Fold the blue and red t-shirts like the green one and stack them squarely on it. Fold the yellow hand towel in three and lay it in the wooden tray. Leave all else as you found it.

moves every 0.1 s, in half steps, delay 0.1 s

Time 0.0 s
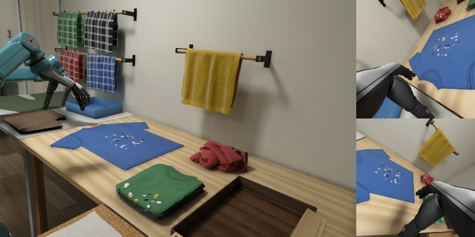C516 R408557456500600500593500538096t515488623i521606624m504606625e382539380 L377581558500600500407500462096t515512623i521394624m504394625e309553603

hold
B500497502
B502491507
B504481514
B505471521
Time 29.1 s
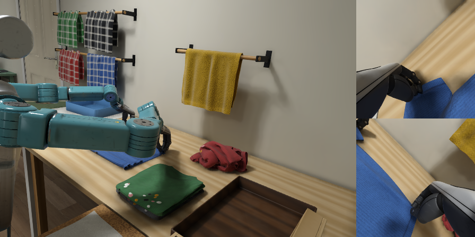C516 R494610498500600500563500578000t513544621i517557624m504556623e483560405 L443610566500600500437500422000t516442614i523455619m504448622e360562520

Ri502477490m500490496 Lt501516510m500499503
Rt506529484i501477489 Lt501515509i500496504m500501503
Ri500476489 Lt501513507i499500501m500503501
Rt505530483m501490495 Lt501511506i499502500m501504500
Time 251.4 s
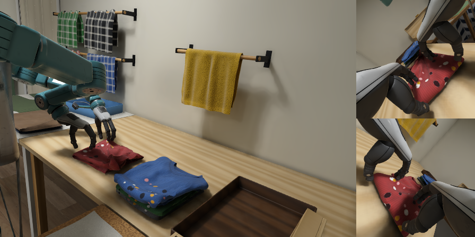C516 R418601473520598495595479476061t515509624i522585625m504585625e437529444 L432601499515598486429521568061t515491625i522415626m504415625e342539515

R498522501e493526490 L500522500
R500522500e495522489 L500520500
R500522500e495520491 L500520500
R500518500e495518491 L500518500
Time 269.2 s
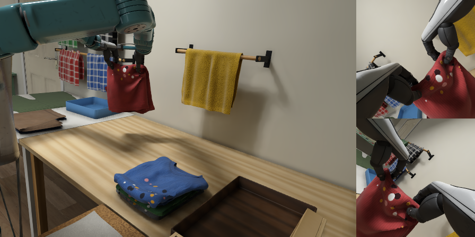C516 R463525521495591542489458590005t521539623i522559625m504557624e473480409 L434525524516591539466542416003t513460623i520442625m504442625e354494520

hold
B500500498
B499498489
R499500498i498484494 B499495476
B498493462
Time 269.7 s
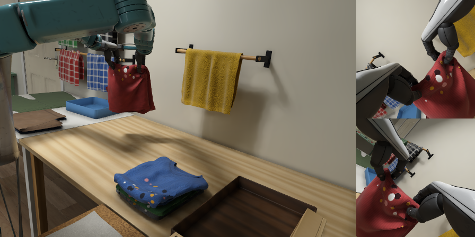C516 R466525518496591542491458590005t521539623i522559625m504557624e473480407 L437525522516591539464542417003t513460623i520442625m504442625e355494520

B497491450
Rm500495498 B496488440
B495487433
B495487429
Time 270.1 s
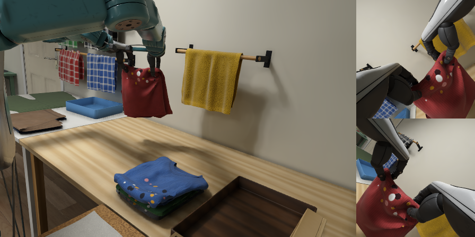C516 R485525494503591542505458590005t520539623i520559625m504557624e474480385 L457525502522591536451542423003t513460623i520442625m504442625e374494514

B495487428
B496487429
B496487434
B496489442
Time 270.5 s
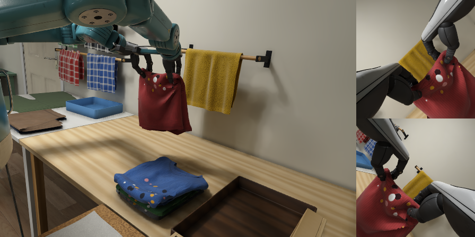C516 R503525456512591541525457587005t519539623i520559625m504557624e469480353 L478525471530591530436542436003t513460623i520442625m504442625e400494501

Rt499520492 B497491452
B498493464
B499496477
Rm500494498
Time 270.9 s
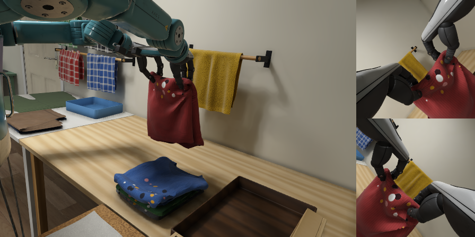C516 R511525431517590539536457583005t519539624i520559625m504557624e462480331 L487525449533591526428542445003t514461623i520442625m504442625e416494488

hold
Ri500483494
Rm501494497
Rt499521491
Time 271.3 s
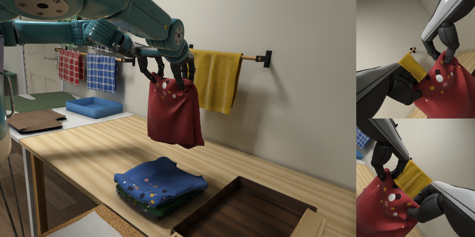C516 R511525431517591539537458583005t519538624i521559626m504557625e461480329 L488525449534591526427542446003t514461623i520442625m504442625e417494487

Rm501493497
hold
hold
Ri499483493
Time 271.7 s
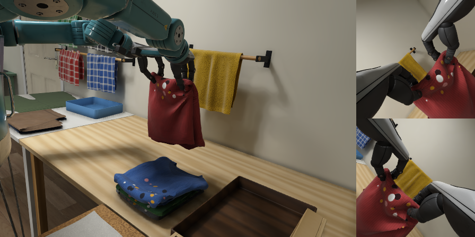C516 R511525430517591539537458583005t519538624i521558626m505557625e461480329 L488525449534591526427542446003t514461623i520442625m504442625e417494487

hold
hold
hold
hold
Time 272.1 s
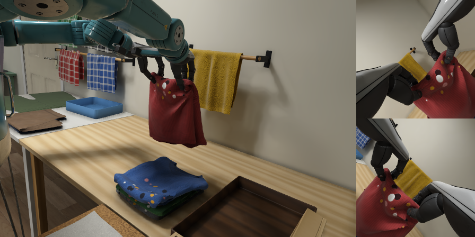C516 R511525430517591539537458583005t519538624i521558626m505557625e461480329 L488525449534591526427542446003t514461623i520442625m504442625e417494487

hold
hold
hold
hold
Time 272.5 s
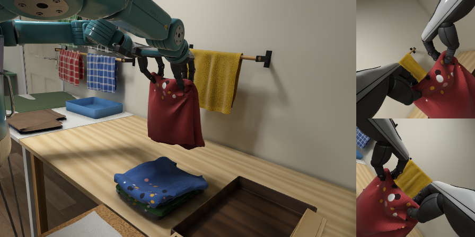C516 R511525430517591539537458583005t519538624i521558626m505557625e461480329 L488525448534591526427542446003t514461623i520442625m504442625e417494487

hold
hold
hold
hold
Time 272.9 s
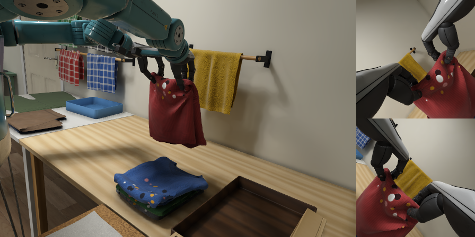C516 R511525430517591539537458583005t519538624i521558626m505557625e461480329 L488525448534591526427542446003t514461623i520442625m504442625e417494487

hold
hold
hold
hold
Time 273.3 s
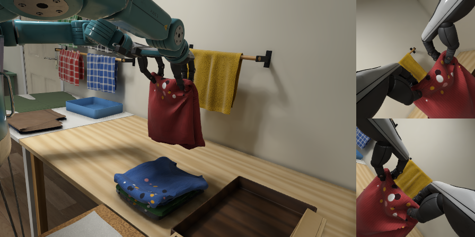C516 R511525430517591539537458583005t519538624i521558626m505557625e461480329 L488525448534591526427542446003t514461623i520442625m504442625e417494487

hold
hold
hold
R526512504 L525512505
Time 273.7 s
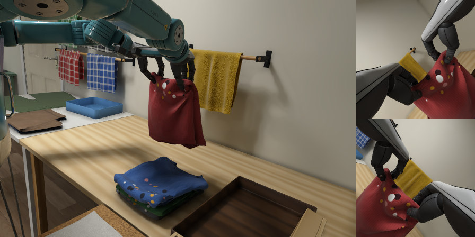C516 R511525430517591539537458583005t519538624i521558626m505557625e461480329 L488525448534591526427542446003t514461623i520442625m504442625e417494487

R549526508500502500500 L549526508
R554538505 L552538507500502500500
R542540502 L541540504
R527544498 L527544500
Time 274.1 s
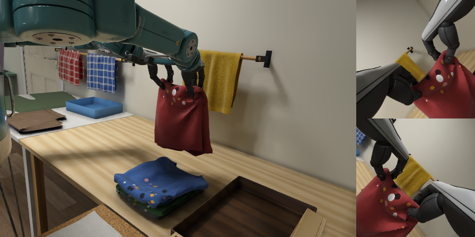C516 R520531431517591538538458582005t519538624i521558626m505557625e463489333 L497531450533591525427542446003t514461623i520442625m504442625e419497484

R516550497 L516548497
R506556492 L504556493e502526493
R494560487 L493560485e501526491
R484556476 L484556476e501528489
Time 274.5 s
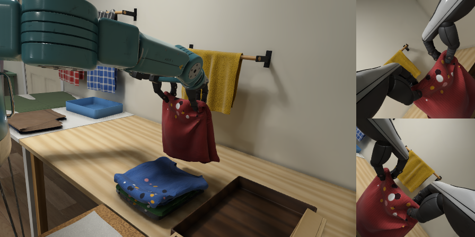C516 R522542430517591538538458582005t519538624i521558626m505557625e464498335 L499542449534591525427542446003t514461623i520442625m504442625e420503482

R478550469 L478550469e502528487
R473546466 L473546466e504526484
R471544465 L470544463e503526482
R470542463 L470542463e502526480
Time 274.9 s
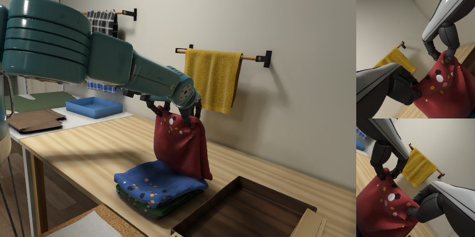C516 R518553424518591539538458582005t519538624i521558626m505557625e464501328 L494553442534591525427543446003t514461623i520442625m504442625e420509479

R469544461 L470546463e502528479
R470546463 L470548463e501530477
R471548465502500499500 L470550463e500532473
R470548463 L470548463501500498500e499532471
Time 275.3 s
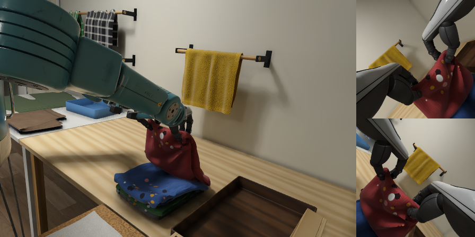C516 R511563416518590539538457582005t519538624i522558626m505557625e462502321 L488563434534591525427543446003t514461623i520442625m504442625e421515474

R472548465 L472546465e496538472
R481530479 L483528478e495530483
L494510494
R498500501500500500500
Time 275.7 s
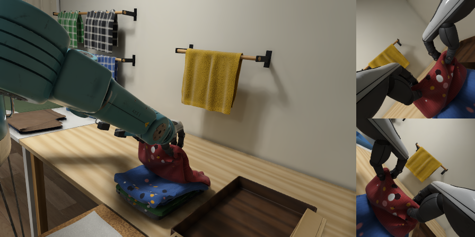C516 R506570410518590540538456582005t519538624i522558626m505557625e460504316 L483570429535590526428544447003t514461623i520442625m504442625e420522469

hold
hold
hold
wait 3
R488516483504500499500 L487518483503500497500e492530488
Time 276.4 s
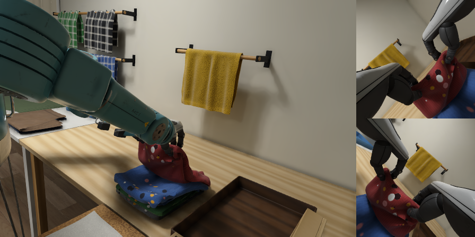C516 R506570410518590540538456582005t519538624i522558626m505557625e460503316 L483570429535590526428544447003t514461623i520442625m504442625e420522469

R475534466507500496500 L473534466504500493500e485558473
R471542459507500496500e475548451 L469540459506500492500e479568465
R470538463508500498500 L471538461506500492500e474564464
R471538465508500498500 L471538465505500494500e473556466
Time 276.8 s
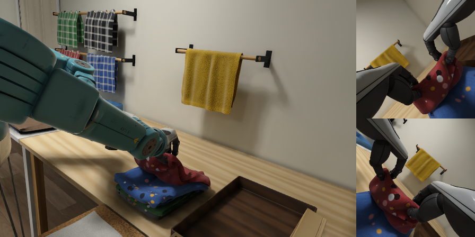C516 R502576405520588543537453580005t519538624i522558626m505557625e457510309 L479576423538588528429548448003t514460623i520442625m504442625e417532464

R473536466507500496500 L472536469503500495500e474550468
R474532470506500498500 L476534470503502495500e474544468
R475532472506500498500 L477532472505500494500e474540468
R477530473 L477530472e474538468
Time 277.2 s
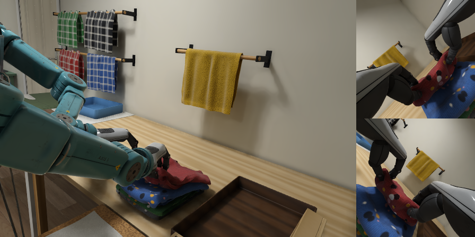C516 R497583398522586547536448578005t519538624i522558626m505557625e452516302 L474583417542586531431552449003t514460623i520442625m504442625e412543457

R480528475504500499500 L480526475503500497500e473534473
R488516487 L489516485
hold
hold
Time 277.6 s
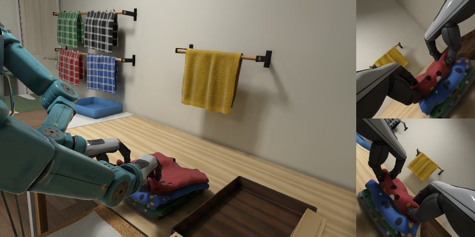C516 R493589393523584550535445576005t519538624i522558626m505557625e450518300 L470589412544584533432555450003t514460623i520442625m504442625e407549451

R500500500
hold
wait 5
Rt498518493i499485494m500494497 Lt504482493
Rt498517494i499486495m500495498 Lt504483493i500514494e492508502
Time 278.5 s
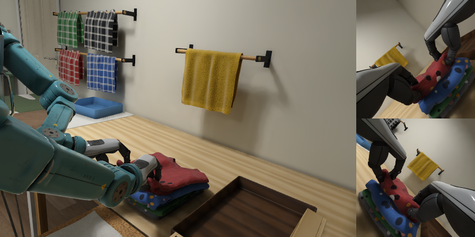C516 R493589393523584549535446576005t519538624i522558626m505557625e450518300 L470589412544584533432555450003t514460623i520442625m504442625e407549451

Rt498514495i499488496m500496498 Lt503486495i501512496m500506498
Rt497506498i499494498m500498499 Lt502495499i501506498m500503499e490512501
Rt496497500i499501499m500503500 L500500500498500501500t501505501i501498500m500498500
R499500498498500501500i500500499m500501500 Lt501504501i500499500m500499500e489510499
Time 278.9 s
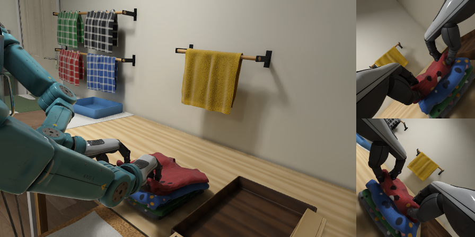C516 R493589393523584549535446576006t519537624i521559626m504558625e450518300 L470589412544584532432554450005t514462623i521442625m504441625e406551451

Rt496492500i500505499m500507500 Lt501510501i500493500m500493500
Rt497496500i500502500m500503500 L498500499t501505501i500497500m500498500e489510497
R500500500498500501500t498492500i500508500m500507500 L499498498499500502500t501509500i500493500m500494500e489512499
R500498500t500498500i500502500m500501500 Lt500501500i500499500m500499500e491510499
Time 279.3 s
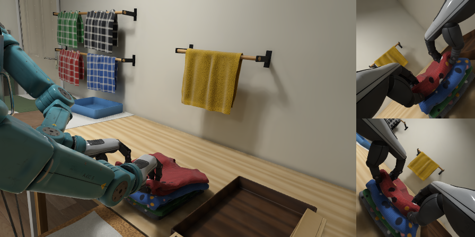C516 R493589393522585549536447577018t514530624i521562625m504563625e450518300 L470589412543584532432554450017t515470625i521437625m504437625e404553451

R500496500498500501500t501494500i500506500m500506500 L500500500499500502500t500505500i500495500m500494500
R499496498496500501500t501500500i500501500m500501500 L498498499499500502500t499500500i500499500m500498500
R496490493490500503500t501495500i500506500m500506500 L494488494495500506500t500506500i500494500m500494500
R490476488485500507500t500495500i500506500m500506500e498470486 L490476486490500514500t500506500i500493500m500494500
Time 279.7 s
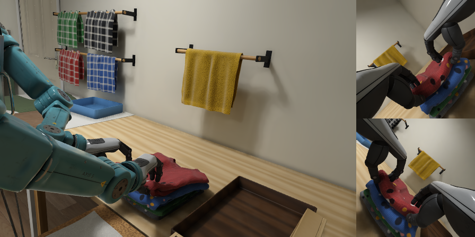C516 R492588392522586546536449578026t515526624i521567625m504567625e450518299 L469588411541586530431551449025t515473624i521433625m504432625e403554451

R489464491482500510500t500494500e512436498 L492464488486500517500t500505500i500495500m500496500
R493458498482498510500t500495500i500504500m500505500e527410519 L498458494488500516500t500504500i500496500m500496500
R499454504482498510500t500496500i500503500m500504500e529400533 L502454501490500516500t500504500i500497500m500497500
R504450505481500508500t500494500i500506500m500506500e523396541 L504450505490500516500t500507500i500493500m500493500e525472513
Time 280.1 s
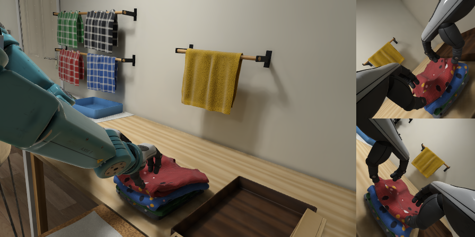C516 R490581391516592535538461584039t515520624i521574625m504574625e452506299 L468581409531592523426538445037t515479624i521427625m504427625e404552451

R505458503487502506500e514420533 L503458503491500511500e525470513
R504480499t500496500 L501480502i500496500
R501496498498500501500
hold
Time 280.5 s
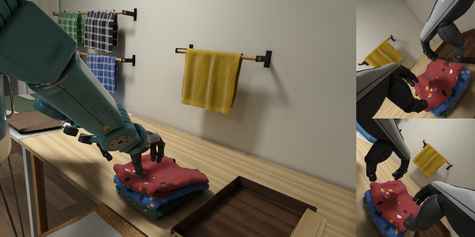C516 R491574391513595528540469586049t515515624i521579625m504579625e455491305 L468574410525595518423531444049t515485624i521421625m504421625e408547453

R501500502
hold
hold
hold
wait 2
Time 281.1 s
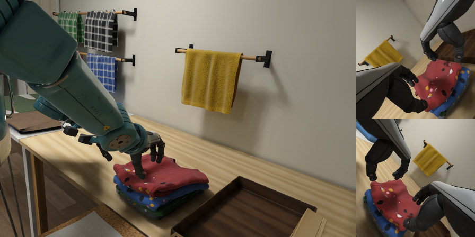C516 R491574391513595528540469586050t515514624i521579625m504579625e455490305 L468574410525595518423531444049t515485624i521421625m504421625e408547453

B501500505
B504501518
B508502534
B511503548
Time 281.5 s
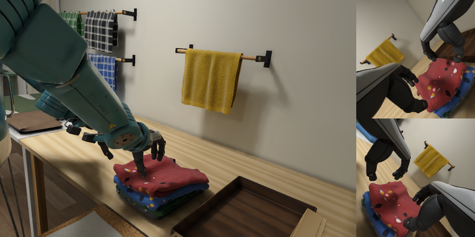C516 R492574396512595529537469588050t515514624i521579625m504579625e457491308 L468574414524595519426531441050t515485624i521421625m504421625e407547455

B514504559
B515505566
B516505569
B515505568
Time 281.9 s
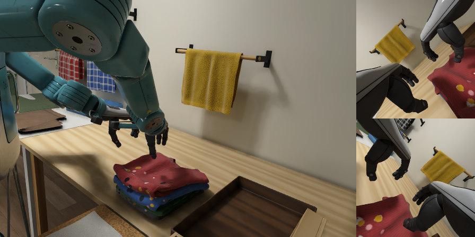C516 R494574426507595530520469593050t515514624i521579625m504579625e475490331 L467574439520595523438531428050t515485624i521421625m504421625e401547467

B514504562
B512503553
B509503541
B506502526
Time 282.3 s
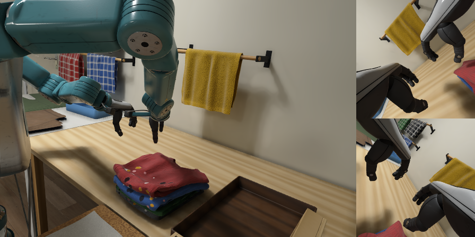C516 R491574454501595531503469595050t515514624i521579625m504579625e490490359 L462574462516595526452531418050t515485624i521421625m504421625e391547478

B502501510
hold
hold
hold
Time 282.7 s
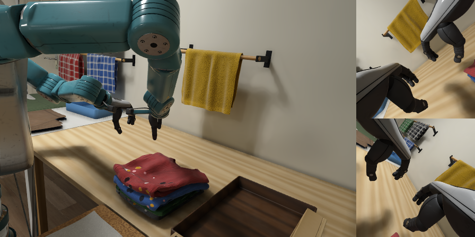C516 R489574459500595531500469595050t515514624i521579625m504579625e492490366 L460574466515595527454531417050t515485624i521421625m504421625e388547481

hold
R513496500502506508500 L504496511496496495500e500494515
R523490501505512515500 L506490521490494488500e498486528
R532490501503516518500 L508488527487494485500e496482535
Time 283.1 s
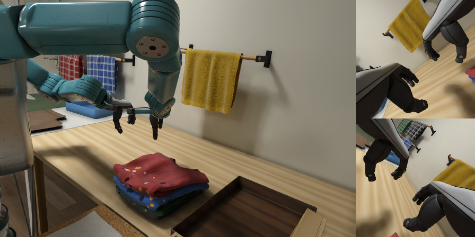C516 R491574459498595532504468595050t515514624i521579625m504579625e492491365 L461574467517595525456530415050t515485624i521421625m504421625e388547482

R530490503503518518500 L509488529487492485500e496482535
R530490501504518520500 L506490527488492487500e497482532
R530490501506516519500t500501500i500499500m500499500 L508490527489492485500t500499500i500501500m500501500e495482533
R530490501506516519500 L508490527489492485500e495480533
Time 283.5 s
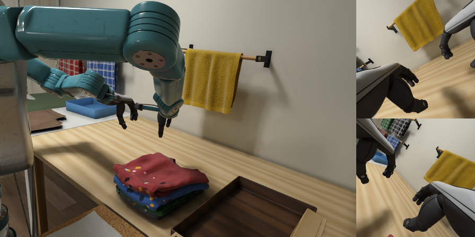C516 R497571460489593535520467592050t515514624i521579625m504579625e492496361 L463571473526595518464526410050t515485624i521421625m504421625e387543489

R530490501506518519500 L508490527487492485500e493482531
R528490502506518521500 L508488527487492485500e489490524
R530490501505518522500 L506490527487492485500e485500519
R530490501505518522500 L508490525487492485500
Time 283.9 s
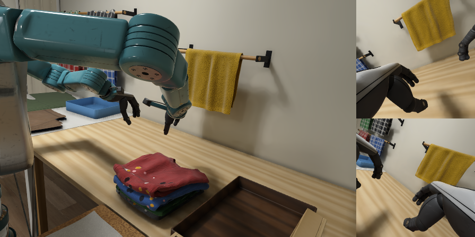C516 R503569460480589541536468587048t515515624i521578625m504578625e492501357 L465569478536593511473522406048t515485624i521421626m504421625e385540495

R528488504506520519500 L508490525487492485500
R528490502506520521500 L508490525487492485500
R528490502505518522500t500501500e498516494 L506490527489492485500t500499500i500501500
R530492501505518522500i500499500m500499500 L508490527488492483500m500501500
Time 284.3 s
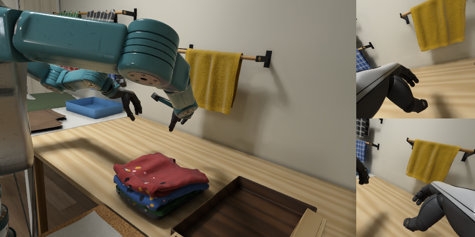C516 R509566461472583548553471580048t515515624i521578625m504578625e492503356 L467566484546589505480515403048t515484624i521421626m504421625e382541498

R530492501506520521500 L508490527487490483500
R528490502506520521500 L508490525487490483500
R527490500505520522500 L508492525487492485500t500499500i500501500
R528490502505520524500 L508492527487492485500
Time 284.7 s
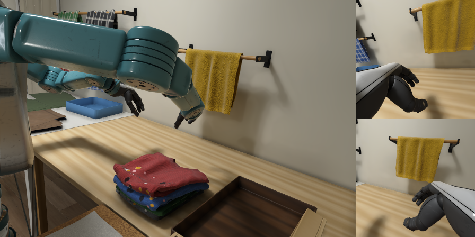C516 R514564462467576555568478570047t515516624i521578625m504578625e492506356 L469564489556583500488508401046t515484624i521422626m504422625e379543500

R528492502505520524500 L508490527487492483500
R527492500506520521500e500510500 L508490527488492483500e485502511
R530490501506520521500 L506492525488492483500m500501500
R530492501505520522500t500501500i500499500m500499500 L508492525487490485500
